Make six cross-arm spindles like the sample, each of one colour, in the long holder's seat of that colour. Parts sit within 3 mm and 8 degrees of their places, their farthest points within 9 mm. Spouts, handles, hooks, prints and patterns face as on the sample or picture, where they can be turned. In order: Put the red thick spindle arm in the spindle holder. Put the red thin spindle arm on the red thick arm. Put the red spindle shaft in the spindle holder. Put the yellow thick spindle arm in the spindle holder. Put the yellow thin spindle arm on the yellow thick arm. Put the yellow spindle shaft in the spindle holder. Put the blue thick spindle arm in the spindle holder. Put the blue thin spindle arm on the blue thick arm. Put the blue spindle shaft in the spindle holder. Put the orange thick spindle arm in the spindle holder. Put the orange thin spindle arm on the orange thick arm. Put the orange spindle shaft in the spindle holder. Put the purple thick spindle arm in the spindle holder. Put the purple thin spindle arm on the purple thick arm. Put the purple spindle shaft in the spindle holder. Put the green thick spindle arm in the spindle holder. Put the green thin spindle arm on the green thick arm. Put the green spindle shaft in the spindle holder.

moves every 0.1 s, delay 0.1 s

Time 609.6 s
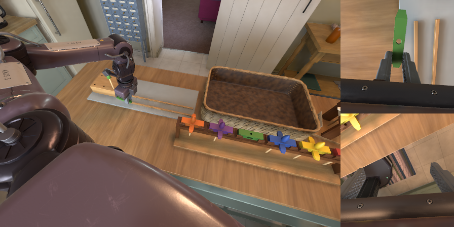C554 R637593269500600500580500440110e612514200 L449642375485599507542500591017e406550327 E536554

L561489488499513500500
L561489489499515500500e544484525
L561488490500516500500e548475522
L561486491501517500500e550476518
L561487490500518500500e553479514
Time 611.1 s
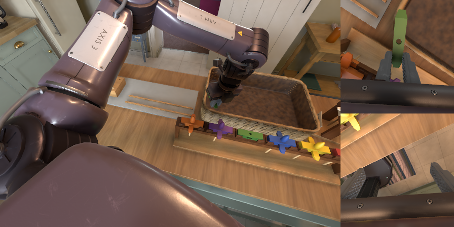C554 R637594269500600500580500440110e611514199 L548621351496599516598501519017e482525337 E536554

L540490456500517499500e535495478
L530492448500516500500
L518494442500513500500
L510496440500511499500
L505498445500510499500e516488480
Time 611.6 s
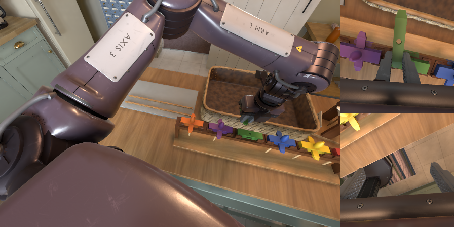C554 R637594269500600500580500440110e611514200 L568615326501599516599501488017e498522326 E536554

L503502454499508500500e515488479
L501511468499505500500
L500519480500503500500
L499520492
L499516498
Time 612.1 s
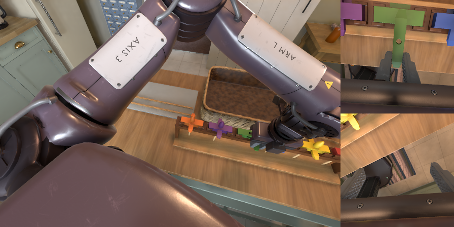C554 R637593269500600500580500440110e611514200 L571619304504599516597500475017e505521319 E536554

L499508500
hold
hold
hold
L498501500
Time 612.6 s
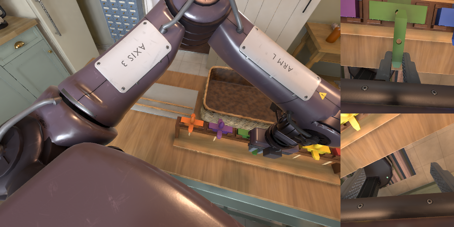C554 R637593269500600500580500440110e611514200 L571623303504599516597500475017e507523319 E536554

L497501501
L496502501
hold
L498501500
hold
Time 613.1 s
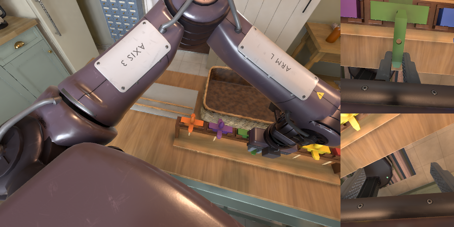C554 R637593269500600500580500440110e611514200 L571623304504599516597500475017e506523319 E536554

hold
L497499498497500501500
L496497495494500501500
L496495492490500502500
L495495489487499503500
L496499491489499503500
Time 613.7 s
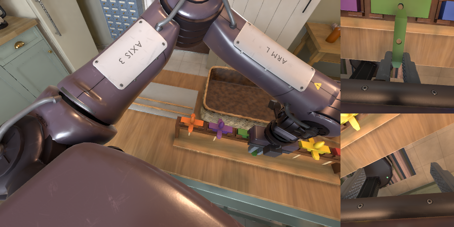C554 R637593269500600500580500440110e611514200 L570621301501600505597500475017e505524321 E536554

L497504494493500502500
L498508496496500501500
L498509499
L499506503
L500503507
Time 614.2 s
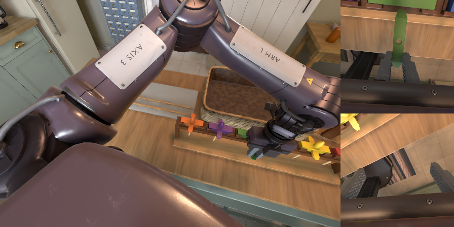C554 R637593269500600500580500440110e611514200 L569624299498600495597500476017e504527324 E536554

L500502508
L500502507
L501502505
L501502503
L498502502
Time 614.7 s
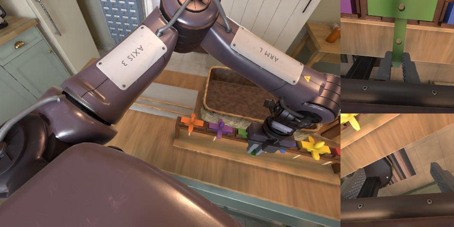C554 R637593269500600500580500440110e611514200 L571625303498600495597500476017e504528324 E536554

L496501503
L498502503501500499500
L501503502503500499500
L500505501508500498500
L498507502512500497500
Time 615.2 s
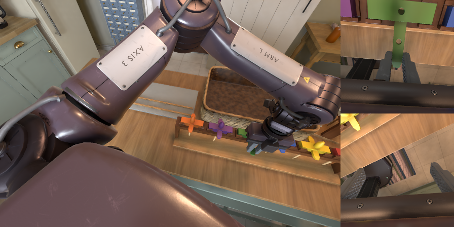C554 R637593269500600500580500440110e611514200 L571626304500600499597500476017e504528324 E536554

L497505501509500497500
L498501500503500499500
hold
hold
L499503504503500499500
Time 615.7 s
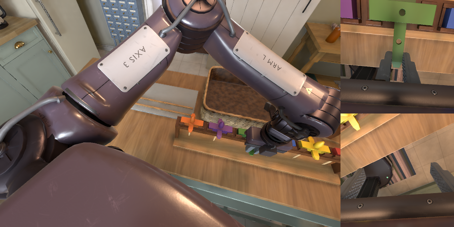C554 R637593269500600500580500440110e611514200 L571627304502600509597500476017e506527322 E536554

L500504507506500498500
L502503513505500499500
L504502519503500499500e502498497
L503501519
L502500515
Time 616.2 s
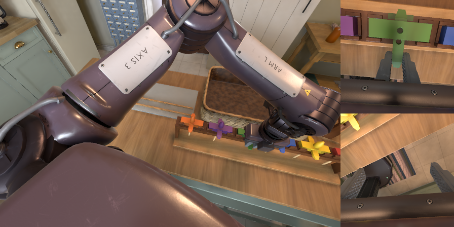C554 R637593269500600500580500440110e611514200 L572628311504599516597500476017e506526321 E536554

L500501508
L499501502
hold
hold
hold
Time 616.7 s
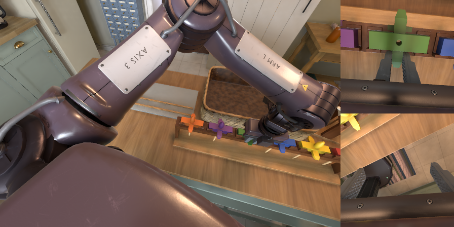C554 R637593269500600500580500440110e611514200 L573628314504599515597500476017e506526321 E536554

hold
L498500499500500500510
L498500499500500500509
hold
hold
hold
L498501500
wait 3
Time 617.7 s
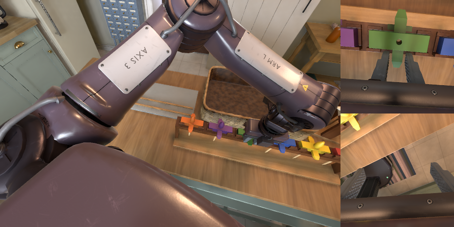C554 R637593269500600500580500440110e611514200 L573628314504599515597500476026e506526321 E536554

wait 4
L499500499
hold
hold
hold
L498494500
L498487499
L497476499
L496468500
L491469507502502500500
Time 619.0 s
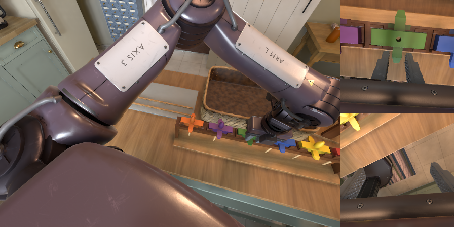C554 R637593269500600500580500440110e611514200 L573622314504599515597500476026e504523321 E536554

L485477515504504499507
L477488527505506498500
L470497537507509498500e469487516
L465501545509510497500e463488517
L462502548509511496500e457491518
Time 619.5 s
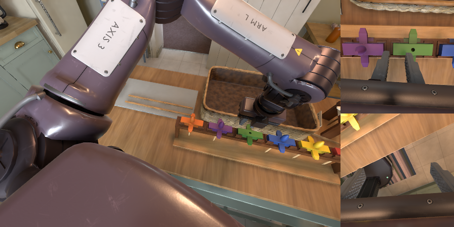C554 R637594269500600500580500440110e611514200 L564612325508597523594500467028e492514327 E536554

L459503547509511496500
L458502545508510496500e447504521
L456502542507508497500e439520525
L453502540506507497500e432530522
L450503537504506498500e430531513
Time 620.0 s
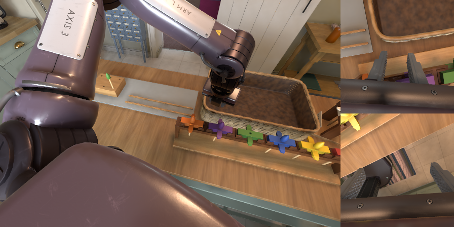C554 R637594269500600500580500440110e611514200 L543613350520591535586500449033e463516338 E536554

L448502534503505498500e429530503
L445502530502503499500e432529494
L443502527e438530487
L442501524500501501500e444529481
L442502522499501501500e449526476
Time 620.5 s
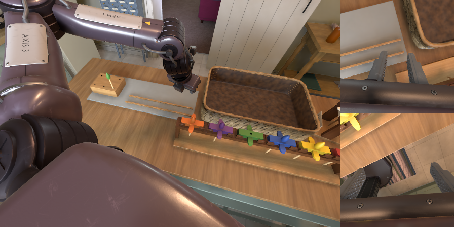C554 R637594269500600500580500440110e612514199 L515613368526589538582500443033e425533338 E536554

L442502522498500501500
L441502522
L442502521499499501500
L442502521499500502500
L442501521499500502500
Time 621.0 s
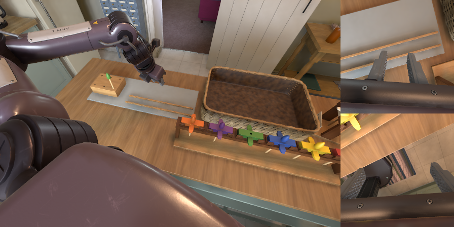C554 R637594269500600500580500440110e612514200 L483614381525590535582500443033e400548322 E536554

L443501521499500502500
L443502521499500502500e492515486
L443502521499500501500e493509489
L443501521499500501500e496501494
L442502520499499502500e499499499
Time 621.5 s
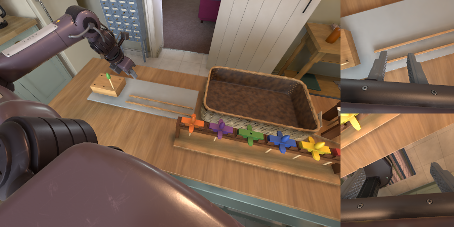C554 R637594269500600500580500440110e612514200 L451615393523592533582500442033e392557311 E536554

L445501520499499502500e501499501
L450501518499500501500
L460503514
L471506510500500502500
L485508505
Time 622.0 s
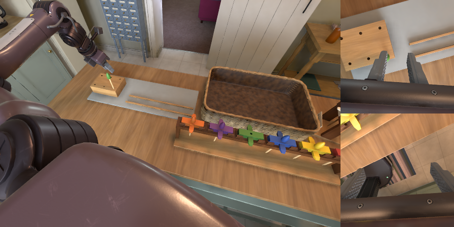C554 R637593269500600500580500440110e612514200 L423616404521593530582500442033e392556311 E536554

L494510501
L499507499
hold
hold
L500500498
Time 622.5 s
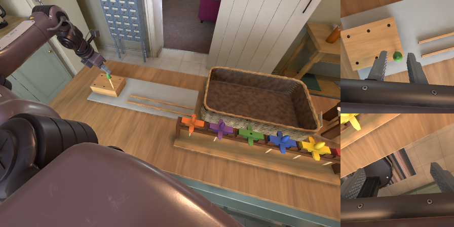C554 R637594269500600500580500440110e612514200 L419620406520593531582502443033e393555312 E536554

hold
hold
L501500498
L502499498
L502499498
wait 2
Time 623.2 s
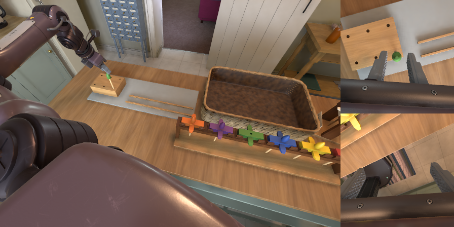C554 R637594269500600500580500440110e612514200 L419619405520593531582502443033e393555311 E536554

L500506498499500500500
L500511497
L500516498500500501500
L499518499
L500517498
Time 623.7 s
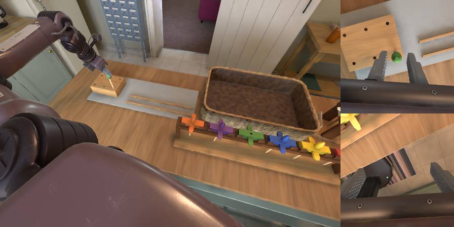C554 R637594269500600500580500440110e612514200 L419625405519594530582502443033e393555312 E536554

L500513498
L500507498
hold
hold
L500500498500500500467
hold
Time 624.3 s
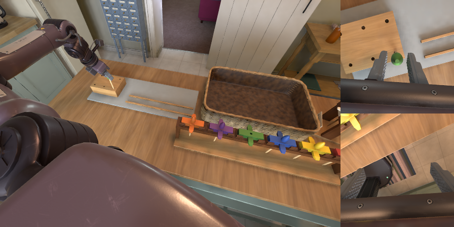C554 R637594269500600500580500440110e612514200 L419629405519594530582502443033e393555312 E536554

hold
hold
hold
hold
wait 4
L500494499
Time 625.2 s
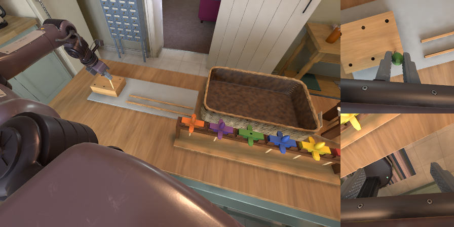C554 R637594269500600500580500440110e612514200 L419629405519594530582502443017e393555312 E536554

L501486499
L501474498
L501465497
L504463496e503501502
L510467494501500499500
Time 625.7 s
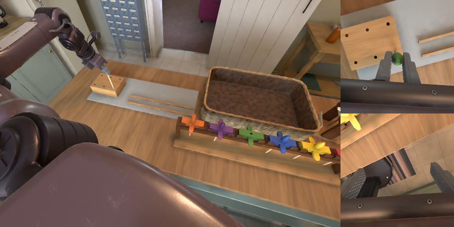C554 R637594269500600500580500440110e612514200 L419619405519593530582502443017e393554311 E536554

L520476489502501498500
L531486482503502498500
L543490477504502496500e492499487
L551491473505502495500e492494487
L555492470505503496500e494498489
